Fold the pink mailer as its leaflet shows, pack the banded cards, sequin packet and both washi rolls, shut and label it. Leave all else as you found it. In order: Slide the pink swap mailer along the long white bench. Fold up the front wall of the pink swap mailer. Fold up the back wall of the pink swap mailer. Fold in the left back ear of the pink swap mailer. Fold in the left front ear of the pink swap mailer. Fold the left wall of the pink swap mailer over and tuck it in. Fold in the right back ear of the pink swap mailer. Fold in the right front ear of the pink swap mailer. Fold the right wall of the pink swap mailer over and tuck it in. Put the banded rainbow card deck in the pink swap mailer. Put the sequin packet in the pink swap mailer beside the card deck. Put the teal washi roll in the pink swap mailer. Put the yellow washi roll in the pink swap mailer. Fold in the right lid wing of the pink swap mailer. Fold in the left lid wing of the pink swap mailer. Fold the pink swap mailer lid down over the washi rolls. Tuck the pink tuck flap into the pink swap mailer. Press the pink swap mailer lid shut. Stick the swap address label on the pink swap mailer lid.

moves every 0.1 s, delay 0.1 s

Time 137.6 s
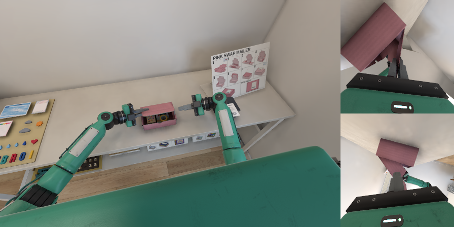C555 R513660375406534504514547413000e570653281 L469663372586523546491418557006e392639260 E488555

R493457486501500500500
R485469486
R470483486e481503496
R459494486
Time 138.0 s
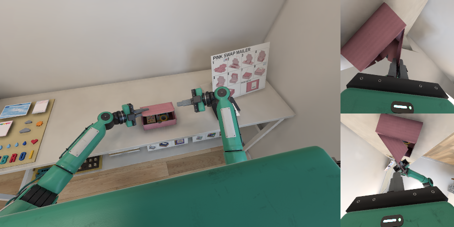C555 R506647370406535504514547413000e566654278 L469663372586523546491418557006e391639260 E488555

R459501486
R468503486
R483508483
R496514482
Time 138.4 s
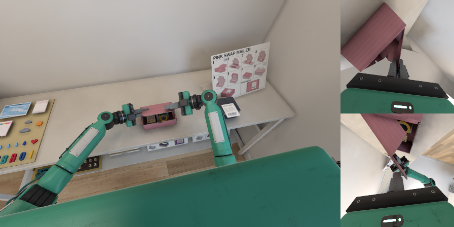C555 R493649364406534504514547413000e560655273 L470663372586523546491418557006e392639260 E488555

R501520484
R502525488
R501528495 L500498501501498499500
R500530501 L500499501503498499500
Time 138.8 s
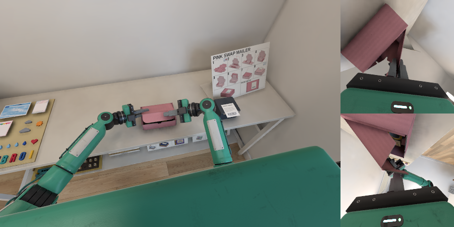C555 R493658360406534504513548413000e560656267 L469663372586523546493417555006e392640260 E488555

R499527509 L502501498504499500500
R498523514 L502502496506501500500
R499518511 L502502496506501500500
R500513506 L502502496507501501500
